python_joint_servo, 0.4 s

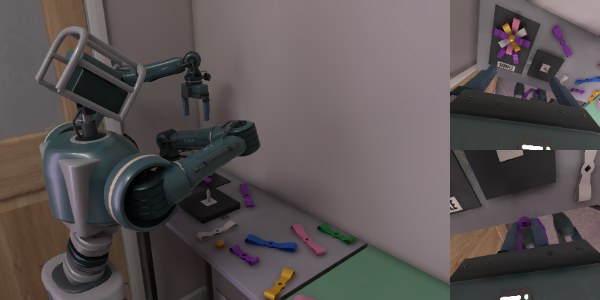R joints 101 4 -99 110 -81 79 -69, 301 57 93, -1 0 -100, -12 -99 0, 27. L joints 124 28 -104 69 -63 102 -139, 522 181 316, 0 0 -100, 0 -100 0, 110. Torso joints 406. Base. Camera -333 -920 689, 63 69 -35, 73 -68 -4
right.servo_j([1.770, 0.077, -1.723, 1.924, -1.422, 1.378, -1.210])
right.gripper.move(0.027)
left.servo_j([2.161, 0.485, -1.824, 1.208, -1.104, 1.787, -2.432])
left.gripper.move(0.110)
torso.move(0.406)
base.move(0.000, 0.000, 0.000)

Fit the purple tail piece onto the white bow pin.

right.servo_j([1.691, 0.101, -1.800, 1.789, -1.497, 1.337, -1.360])
right.gripper.move(0.019)
